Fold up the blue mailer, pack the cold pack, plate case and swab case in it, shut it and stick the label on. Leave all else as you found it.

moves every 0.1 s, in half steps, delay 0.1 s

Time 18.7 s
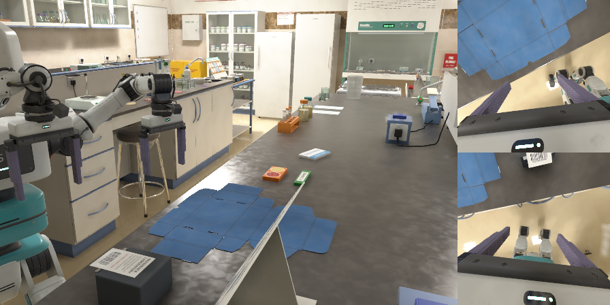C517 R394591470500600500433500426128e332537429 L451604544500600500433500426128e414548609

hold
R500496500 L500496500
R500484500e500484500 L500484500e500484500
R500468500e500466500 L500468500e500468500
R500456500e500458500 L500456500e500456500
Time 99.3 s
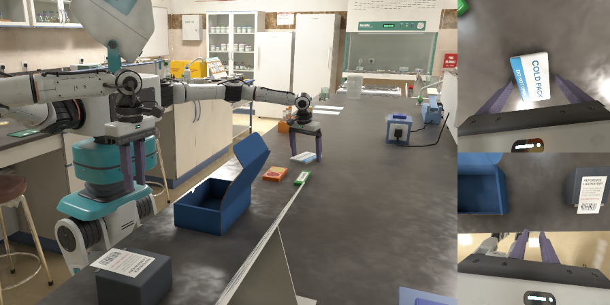C517 R441596487500600500446500416030e371532458 L589634668514598515427500568116e505559668

L500500500500500500464
hold
L498494499
L496464495
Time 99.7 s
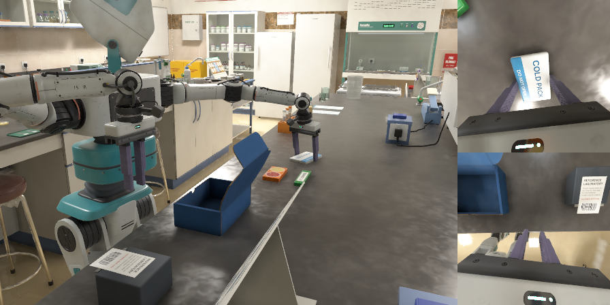C517 R441596487500600500447500416030e371532458 L589634668514598515427500568085e505559668

L493432492
L491414491e494466511
L491420491e497466505
L494452494
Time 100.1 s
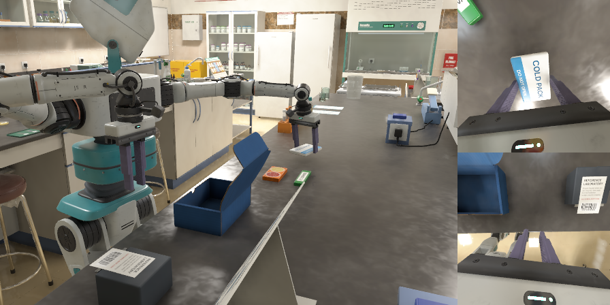C517 R441596487500600500446500416030e371532458 L587622667514598515427500568084e504555671

L498484499
hold
hold
hold
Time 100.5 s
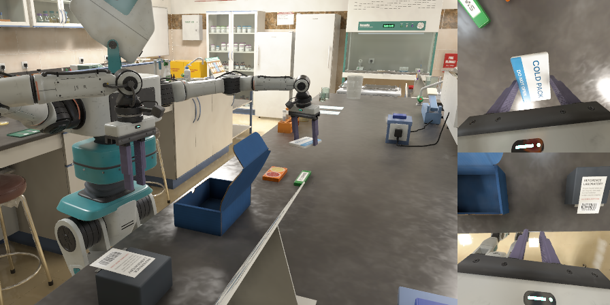C517 R441596487500600500447500416030e371532458 L587616666514598515427500568084e504552671

L469496465500496500500
L437494431500492500500
L425490420500490500500
L425490420499490502500
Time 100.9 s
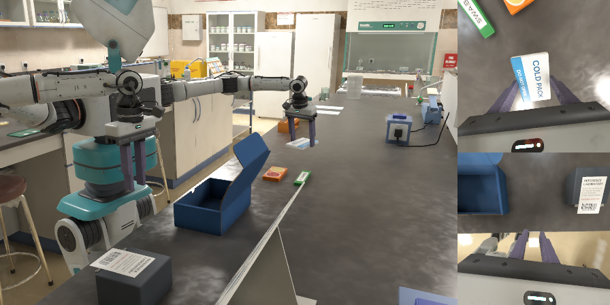C517 R441596487500600500446500416030e371532458 L580616659514598516425500566084e501552676

L427492421499490502500
L427492421499490502500e495492504
L425492420499490502500
L426492418499490502500
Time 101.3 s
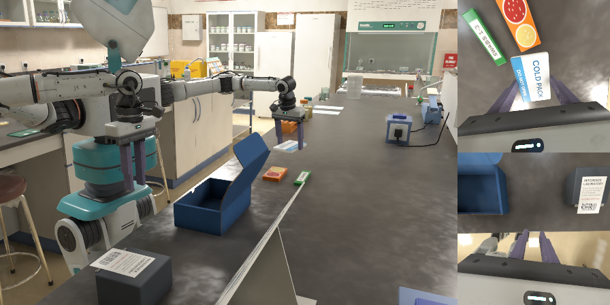C517 R441596487500600500447500416030e371532458 L564614642513598517420500560084e498552679

L425494420499490502500
L425494420499490502500
L426492418499490502500e519488469
L425492420499490502500e521482459
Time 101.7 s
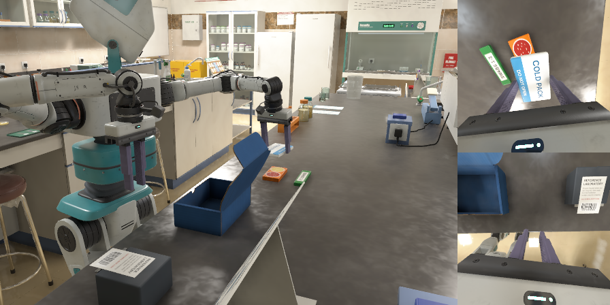C517 R441596487500600500446500416030e371532458 L548613624512598518416501554084e501551676

L425492420499490502500
L427494421499490502500
L428494419499490502500
L428494417499490502500
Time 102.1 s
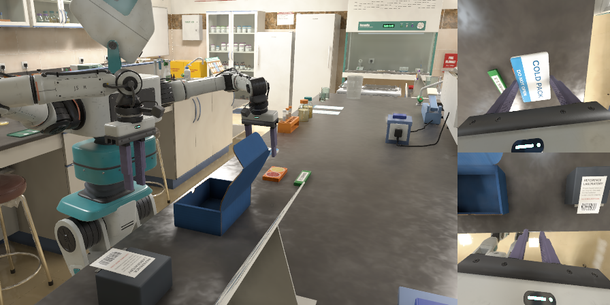C517 R441596487500600500446500416030e371532458 L534611608511598519412501548084e506548666

L431492416499492502500
L435494414499492502500e520482420
L442496408e516484409
L448498405e511488402
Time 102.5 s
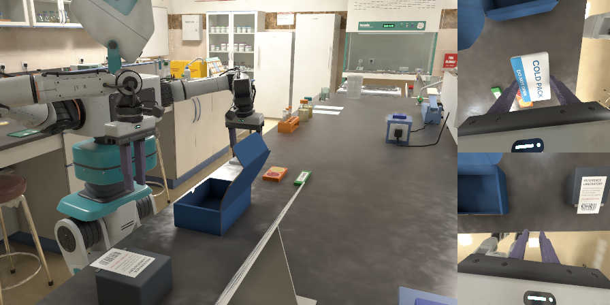C517 R441595487500600500447500416030e371532458 L517610588509598519409500541084e511545650

L452500402e505492401
L457500402e497494399
L457498401e491496402
L457498401e482494400
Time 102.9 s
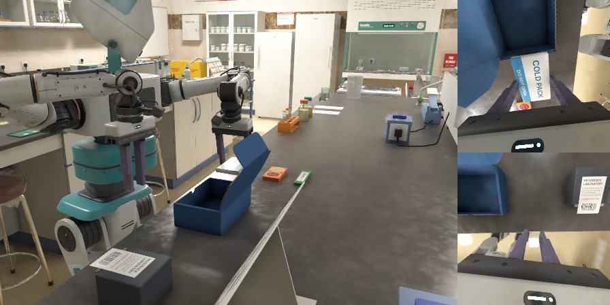C517 R441596487500600500446500416030e371532458 L506610566508598520408499540084e512543627

L457498401
L457502401
L458514403
L463532412
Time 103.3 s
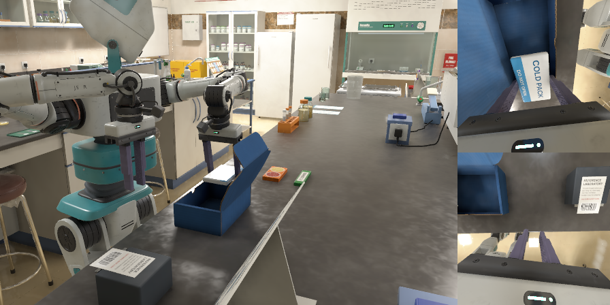C517 R441596487500600500446500416030e371532458 L497610544508598520408499540084e507543605

L474560434
L486584459e480538460
L494584481
L500568496
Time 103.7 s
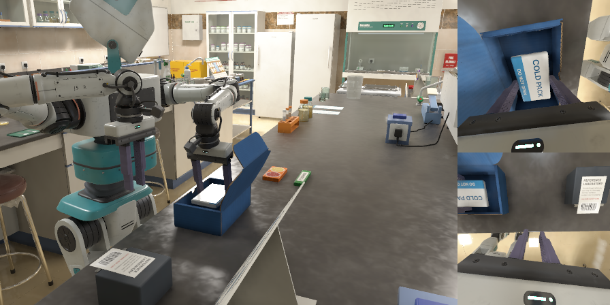C517 R441596486500600500447500416030e371532458 L491622530508598520408499540084e500550590

L502546501
L501528503
L502512501
hold
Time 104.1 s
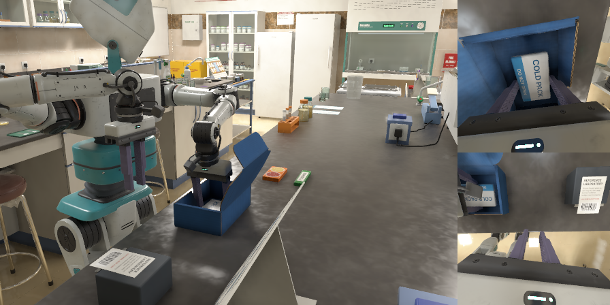C517 R441595487500600500447500416030e371532458 L490633529508598518408500540084e500555589

hold
L501500498500500500500
hold
hold
hold
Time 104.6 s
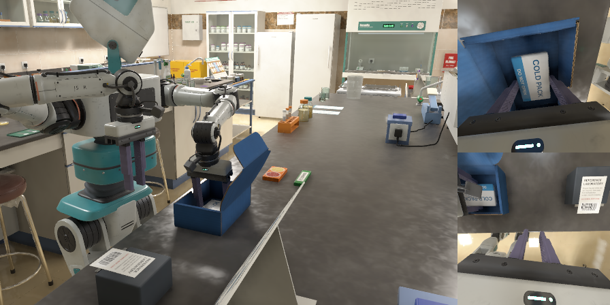C517 R441596487500600500447500416030e371532458 L491633528508598518408500540084e499556589

hold
L500498500
hold
hold
hold
L500500500500500500516
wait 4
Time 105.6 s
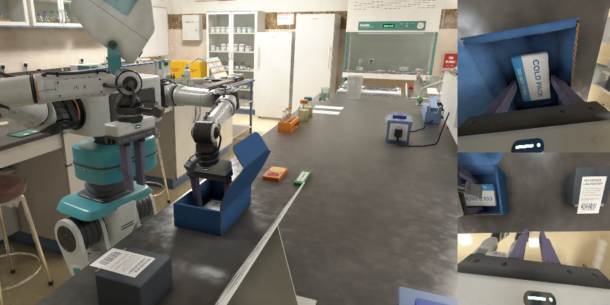C517 R441596487500600500447500416030e371532458 L491633528508598518408500540100e499556589

hold
L499494502
L494462506
L493428514497500501500
L497412528495498502500
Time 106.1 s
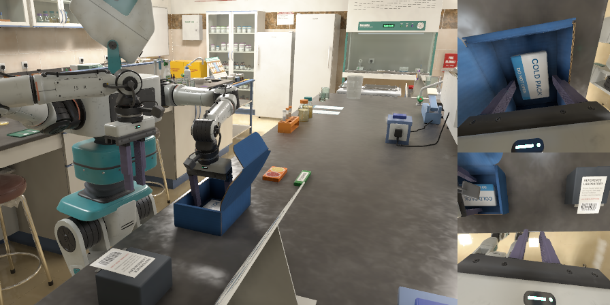C517 R441596487500600500447500416030e371532458 L490629529508598518408500540100e500554590

L506416544496498503500
L522434561496500503500e531462570
L532454576495500504500e535472588
L540474587495500504500e533488596
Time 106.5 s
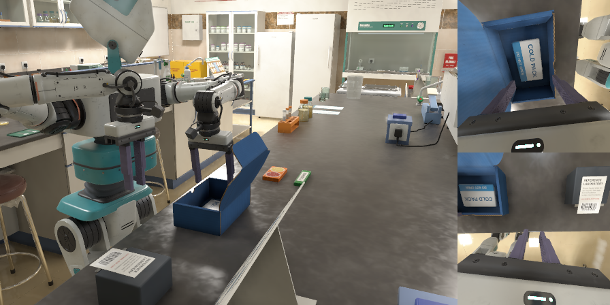C517 R441596486500600500447500416030e371532458 L492612538507599514408501540100e505545601

L544490589e528500601
L545498590498498504500e521506602
L548500589498498504500e514508602
L551502588497500501500e506510600
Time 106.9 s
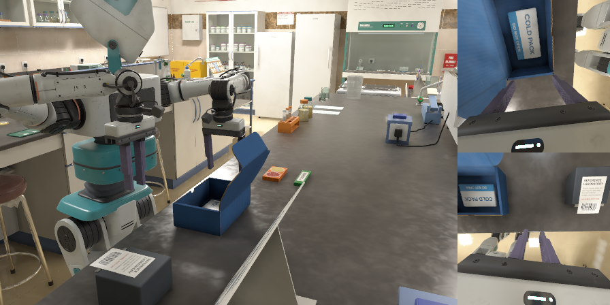C517 R441595487500600500447500416030e371532458 L500608555505599511408501540100e512544624

L553504584497500501496e500514595
L556506582496500503500e493514596
L559510581e487514588
L563512578497498501500e483514579
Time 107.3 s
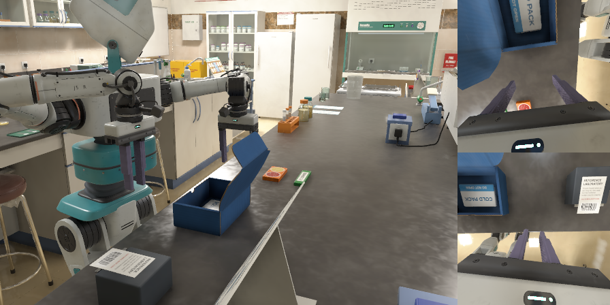C517 R441595487500600500446500416030e371532458 L512609576503600507408500539096e512547646

L565514575496498503500
L566514573
L568516572497500501500
L569516570497500501500
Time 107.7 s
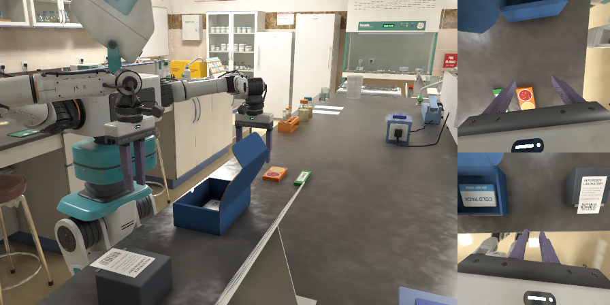C517 R441596487500600500446500416030e371532458 L526612593501600504408500539096e507550663

L569516570497500501500
L569516570496498500500
L562516567496498500500
L538508543
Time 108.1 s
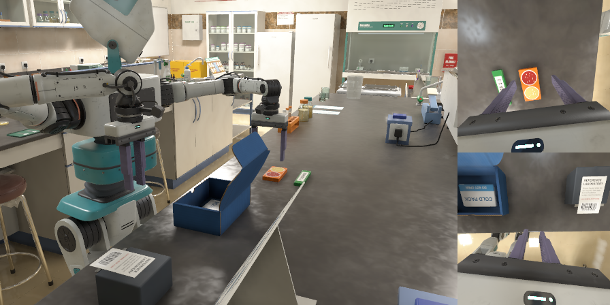C517 R441596487500600500446500416030e371532458 L542616609500600501408500538096e503554672

hold
hold
L499500497
hold
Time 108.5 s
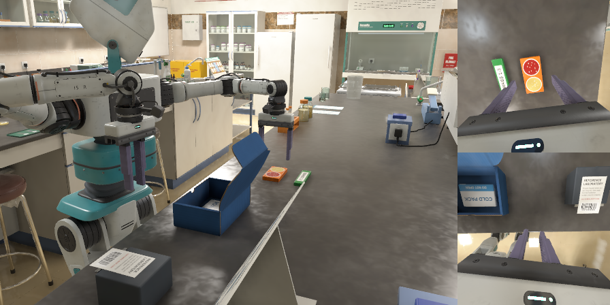C517 R441596486500600500446500416030e371532458 L546617614500600500408500538096e502554674

hold
L504532502e501502498
L507562504e500506500
L506568506
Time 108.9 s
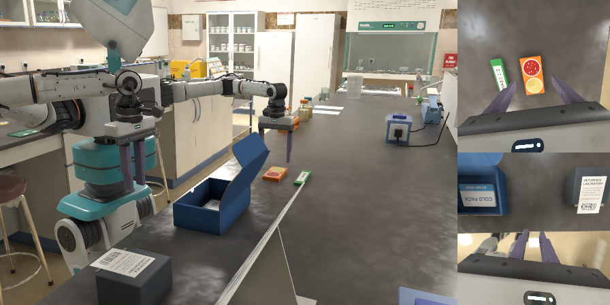C517 R441596487500600500447500416030e371532458 L547622614500600500408500538096e502555674

L504560505
L501546503
L500532500
L500518500
